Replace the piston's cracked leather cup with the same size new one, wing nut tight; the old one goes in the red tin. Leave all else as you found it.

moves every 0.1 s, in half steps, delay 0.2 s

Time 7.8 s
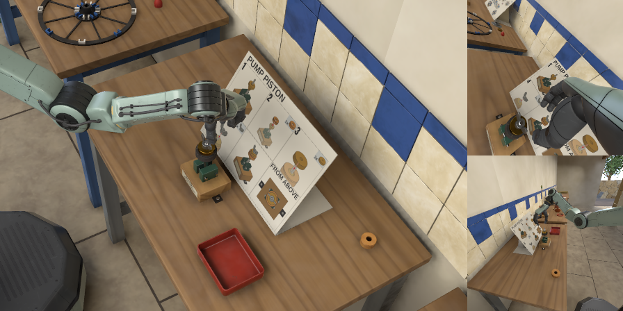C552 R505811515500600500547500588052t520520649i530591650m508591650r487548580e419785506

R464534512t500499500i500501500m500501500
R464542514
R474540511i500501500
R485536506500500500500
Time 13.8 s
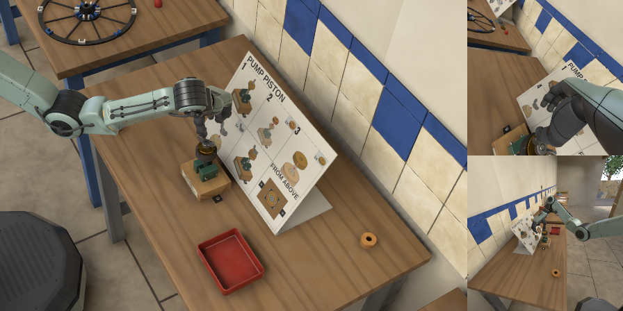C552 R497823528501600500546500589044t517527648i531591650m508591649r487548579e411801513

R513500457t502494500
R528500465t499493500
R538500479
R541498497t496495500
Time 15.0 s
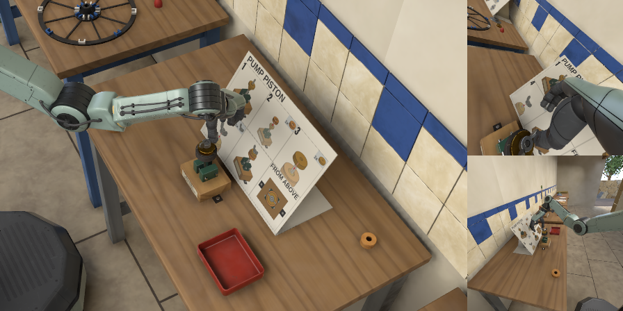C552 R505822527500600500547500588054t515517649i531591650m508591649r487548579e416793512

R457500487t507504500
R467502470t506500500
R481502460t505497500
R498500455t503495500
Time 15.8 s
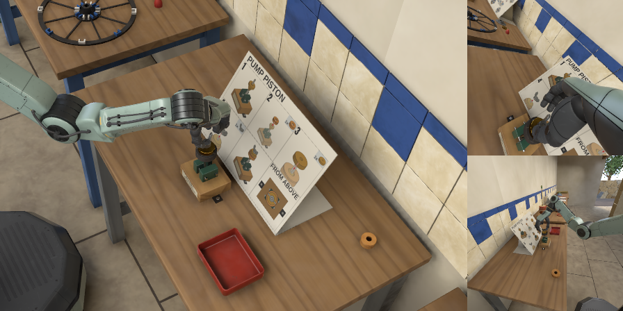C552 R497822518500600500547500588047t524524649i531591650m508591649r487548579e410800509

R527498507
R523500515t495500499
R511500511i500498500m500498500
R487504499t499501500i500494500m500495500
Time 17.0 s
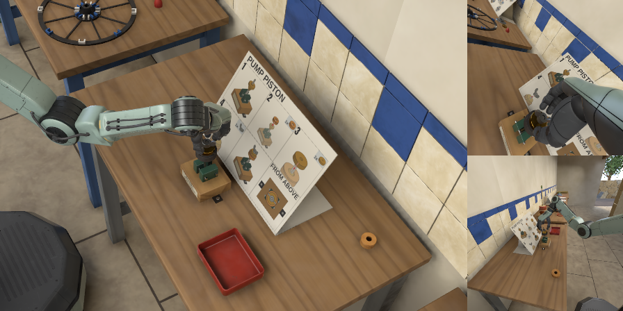C552 R497824515500600500547500588037t520526648i531582650m508583650r487548580e410799507

Rt500504500
Rt500504500i500496500m500496500
Rt500504500i500495500m500496500
Rt500504500m500496500
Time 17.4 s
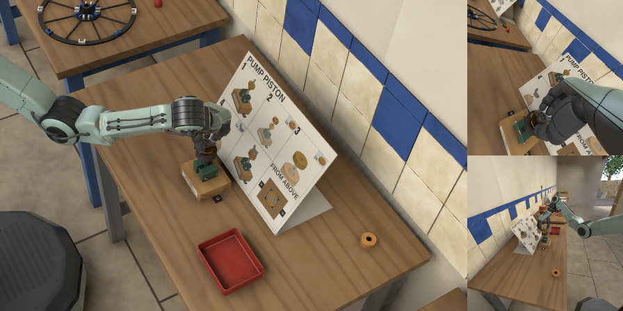C552 R497824515500600500547500588030t520530649i530580650m508580650r487548580e410799507

Rt499504500i500495500m500496500
Rt499504500i500495500m500496500
Rt500504500i500495500m500496500
Rt500504500i500499500m500496500
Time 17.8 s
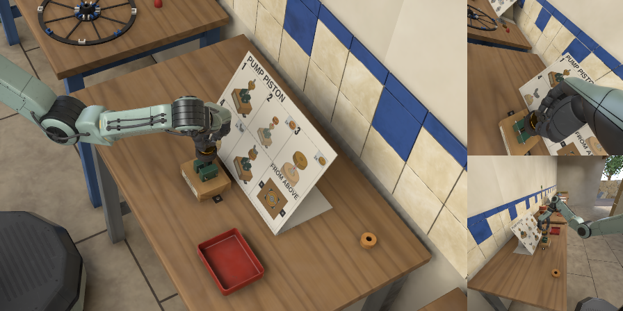C552 R497824515500600500547500588020t520535649i531573650m508574650r487548580e410799507

Rt500499500i500501500m500495500
Rt500504499i500497499m500499499r500500499
Rt501509497i499493498m500497498r500500497
Rt501509498i499494498m500498498r500500496
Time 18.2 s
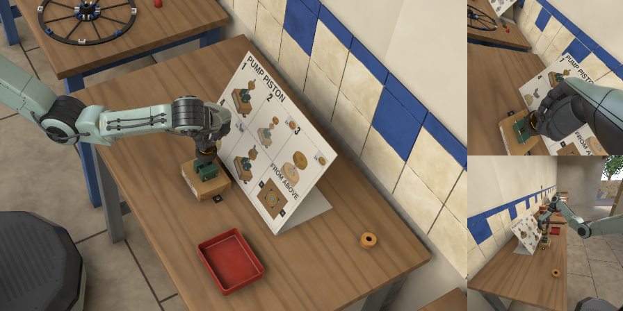C552 R497824515500600500547500588017t519536649i531573650m508571650r487548580e410799507

Rt501509498m500497499
R500500500500490500500t501509498i499494499r500500496
R500500500500474500500
R500496500500466500500i499494498m500496498r500500497
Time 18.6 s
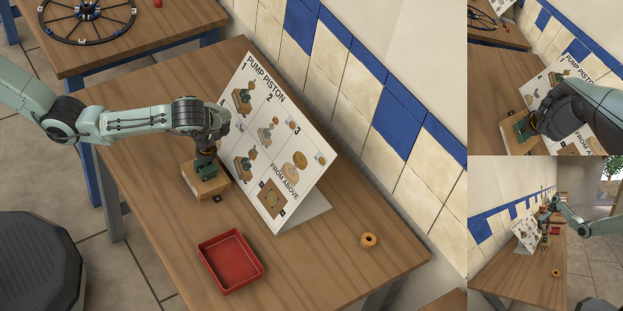C552 R497824515500600500546500589014t519538648i531571650m508571650r487548576e410799507

R500494500500464500500t501510497r500501497
R500494500500472500500t501512497i499493498m500495498r500501497
R500494500t501513497i498493498m500495498r500501497
Rr500501497
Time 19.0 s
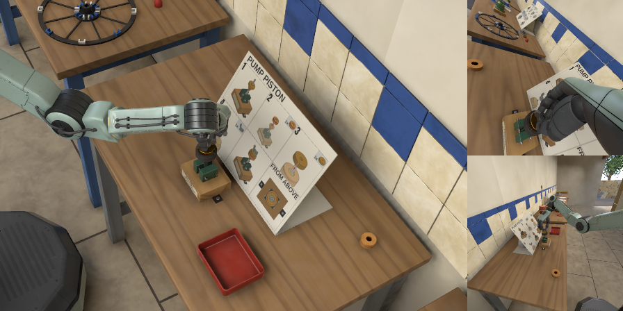C552 R497823515500600500522500597014t519538648i531571650m508571649r487549572e415792506

Rt502513496
Rt501509497i499494498m500496498r500501498
R500488500r500502499
R500470500
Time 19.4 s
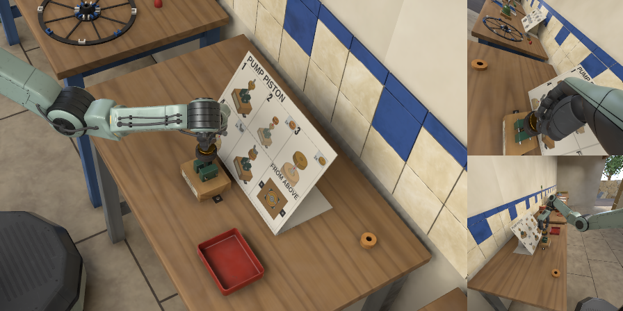C552 R497823515500600500520500598014t519538648i531571650m508571649r486550568e416790506

R497460526500502500500t502509498i499495498
R493460564498508501500
R487476582498512501500t502510498
R483496575500512500500t502512497i499494498
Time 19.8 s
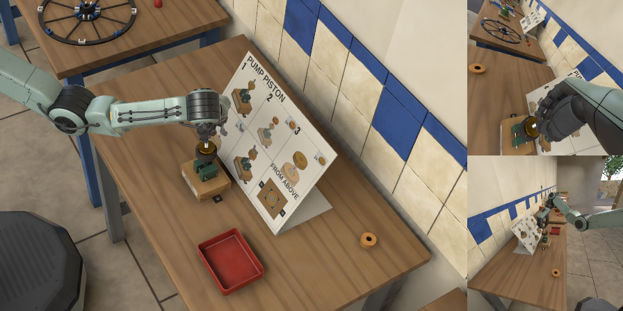C552 R496815521500600500523500597014t519538648i531571650m508571649r486552567e417790509

R477530554502510501500t501513496i499493498m499495498
R473562530502510501500
R469584515500512500500
R468592511500512500500t501511497
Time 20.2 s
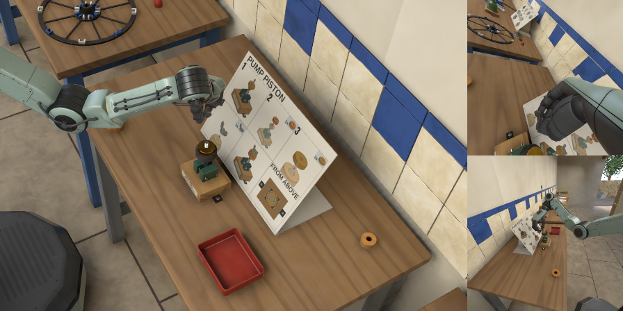C552 R492819534500600499530501595013t520539648i531571650m508571649r486552567e413797515

R466596511500512500500t502512497
R466596511500512500500t501510497
R467596509500512500500t501508498i498494498m500496499
R467596509502510499500t501509498
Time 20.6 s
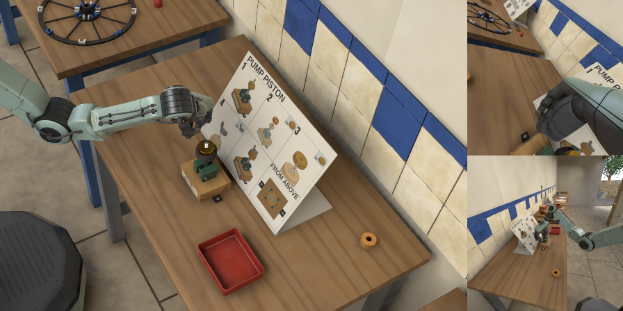C552 R485839536500600499539501592013t519539648i531571650m507571649r486552568e401812518

R471584508502508499500
R479566506500506500500t502510497m500496498
R488546503500504500500t502512497i499493498m500495498
R496534501m500496498
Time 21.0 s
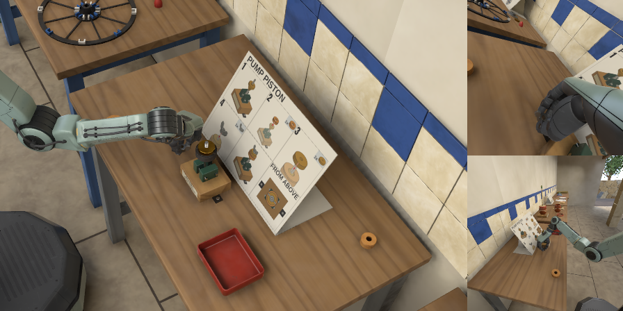C552 R478859538500600500546500589014t519538648i531571650m508571650r486552568e388823520

R500518500t500505499i499497499m500498499
Rt500499500i499500500m500500501
Ri500501500m500501500
R500504500498500501500t500499500i500501500
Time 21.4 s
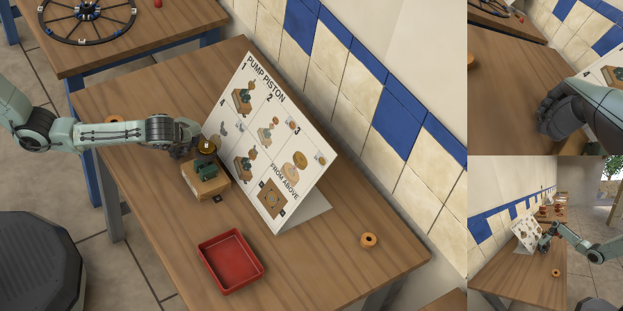C552 R478864538500600500547500588014t519538648i531571650m508571649r486552568e385825521

Rt500499500i500502500m500501500
Rt500498500i500503500m500502500
Rt500494500i500508500m500507500r500499501
Rt500492500i500511500m500509500r500498505
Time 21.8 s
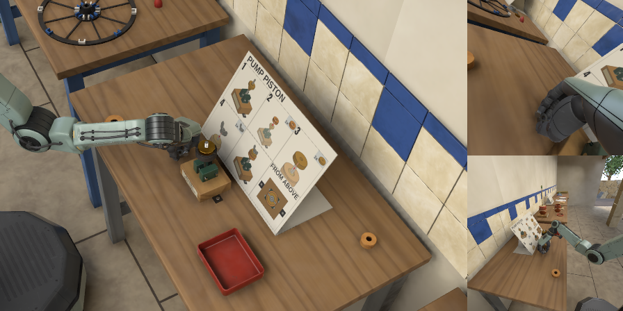C552 R478864538500600500547500588017t519536648i530572650m508573650r486552568e385825521

Rt500491500i500512500m500506500r500497508
R500486500i500508500m500502500r500498508
R500456500t501493500i500508500m501504500r500499506
R507424494t500494500i500505500m501507500r500500504
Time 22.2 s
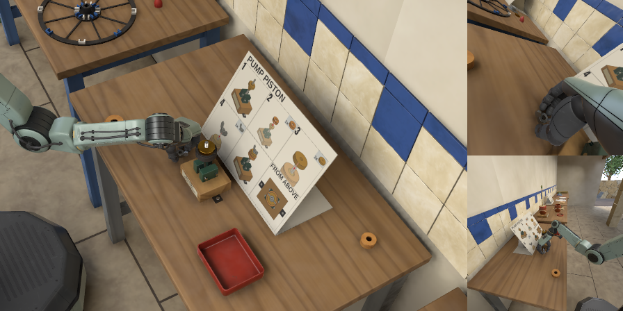C552 R477864538500600500547501588035t519528648i530584650m508580650r487549575e385825521

R516406481t500493500i500505500m500509500
R522402473500500500500t500492500i500506500m500510500
R524402473t500495500r500500501
R524400473t500498500
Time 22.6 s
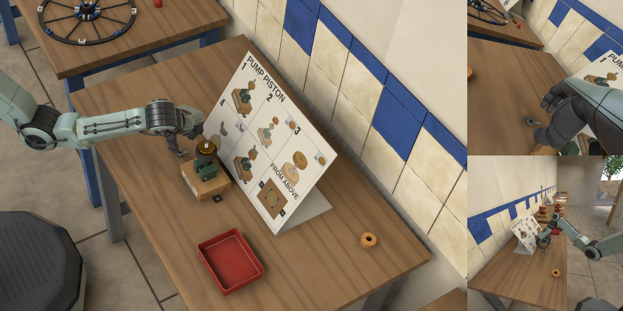C552 R480847536500600499547500588049t519521648i530590650m508588650r487549579e390822520

R524400473
R524410468
R531426460
R541458452
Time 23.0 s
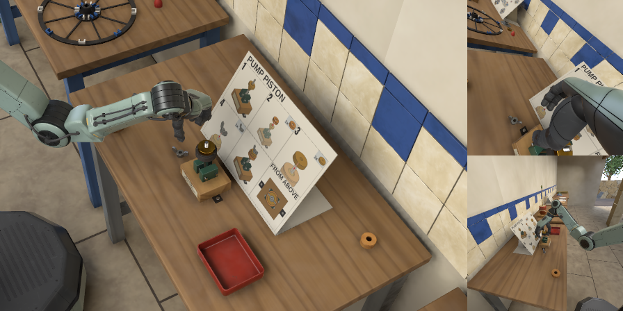C552 R485826529500600500547500588057t519518648i530594650m508594650r487549580e401812515

R550494441
R545526446
R526546468
R509548487t500504500i500497500m500497500
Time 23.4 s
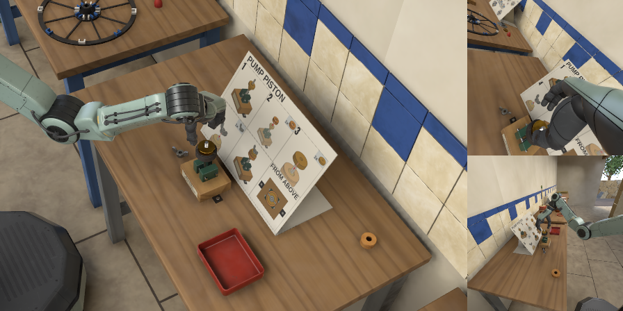C552 R494819518499600500547501588057t519518648i530594650m508594650r487549580e410800509

R501534498t500506500i500496500m500495500
R500520500i500496500
Rt500504500i500496500m500495500
Rt500503500i500496500m500495500
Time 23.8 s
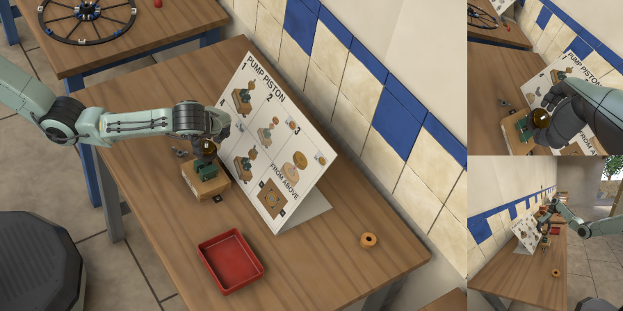C552 R497828515499600500547500588049t519522648i530591650m508590650r487549580e410800507

Rt500503500i500496500m500499500
Rt500503500i500496500m500501500
Rt500498501i500496501
Rt500501500i500501500m500499500
Rt501506499i500499499m500496499r500500498
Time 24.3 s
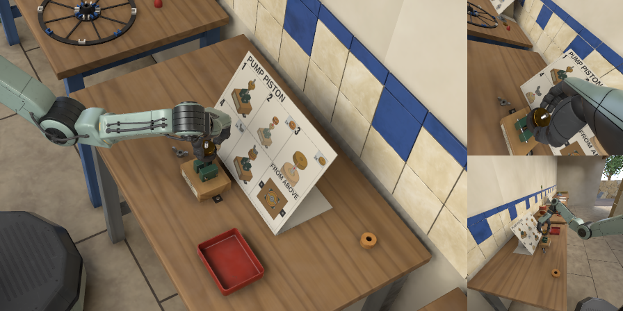C552 R497828515500600500547500588042t519525648i530586650m508588650r487549580e409800507

Rt501512498i500496499m500493499r500500496
Rt501512498i500495499m500493498
Ri499493499m500492498r500500497
R498494501t501511498i499493499r500500497
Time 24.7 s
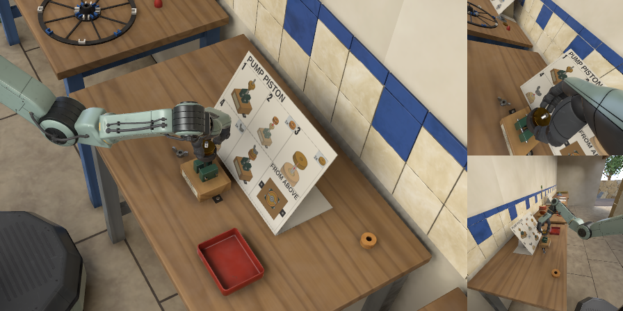C552 R497828515500600500547500588040t520527648i531586650m508587650r487549578e409800507

R498484501r500500497
R500464500i499492499r500500497
R500444500t501510498i499494499m500496499r500501497
R494442479t501508499r500501497
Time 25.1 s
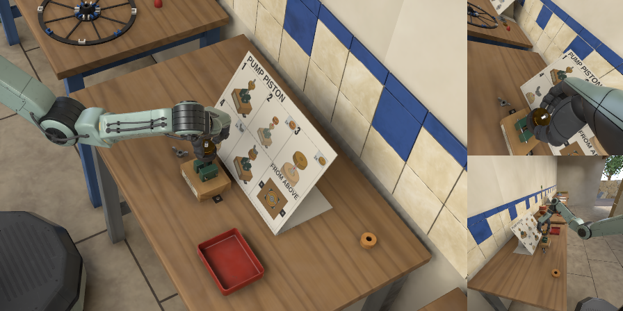C552 R497827515500600500547500588038t519527648i531585650m508584649r487549574e410800507

R483450438r500501497
R476468413t501510498r500501497
R478488411t501512498i500494499m500495499
R479516425i500493499r500502498
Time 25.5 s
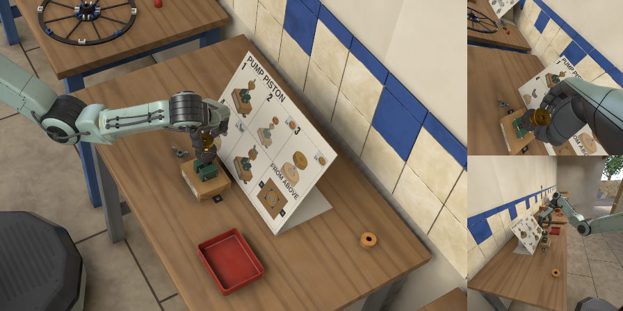C552 R495816509500600499547501588039t520527649i530585650m508584649r487550570e412796503

R484546440
R486572450
R488588456
R488594458
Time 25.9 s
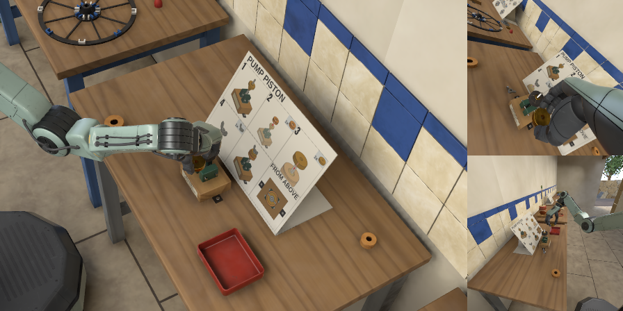C552 R491819492500600500547500588038t520527649i531585650m509584650r486552567e409795494

R489596459
R491596459
R489596461
R490586465
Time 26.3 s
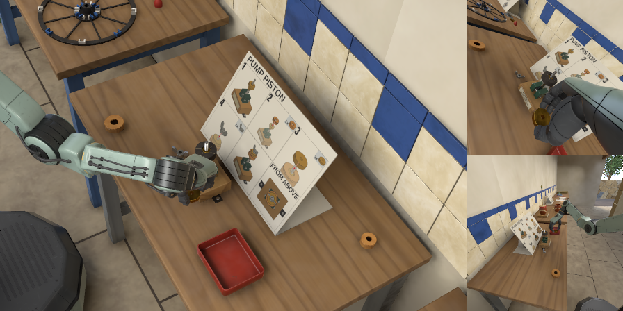C552 R488840482500600500547500588038t520527649i531585650m509584650r487552567e404799491

R493570473
R495550483
R498534494
R500518500t500506499i499497499m500498499
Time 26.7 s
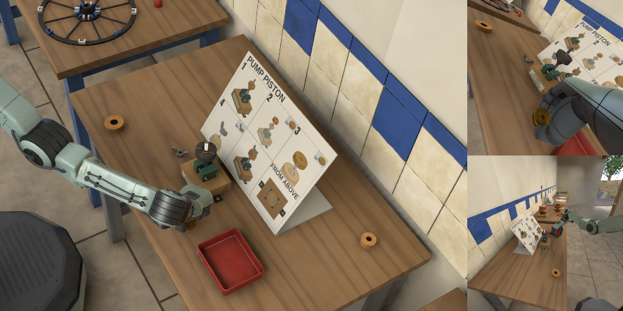C552 R486859475499600500547500588038t520527649i531585650m509584650r487552567e402799488

Rt500501500i500500501m500499500
Rt500499500i500501500m500501500
hold
Rt500499500i500501500m500501500
